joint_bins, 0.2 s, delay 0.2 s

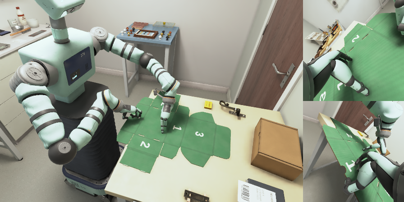R joints 53 39 -69 130 45 -94 99, 379 -14 1, 8 11 -99, 90 43 12, 31, tips 14 9 91, 13 68 91, 5 37 63. L joints 68 27 -54 70 104 -72 -16, 549 -6 10, 0 0 -100, -17 99 0, 63, tips 12 12 103, 12 -89 104, 5 -37 63. Torso joints 240. Base. Camera 700 -616 677, -26 73 -63, 94 35 1

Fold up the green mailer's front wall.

131 129 132 130 135 124 129 90 127 129 128 128 128 128 128 128 128 128 128 128 128 128 128 128 151 128 128 128 128 129 128 128 128 128 128 128 128 128
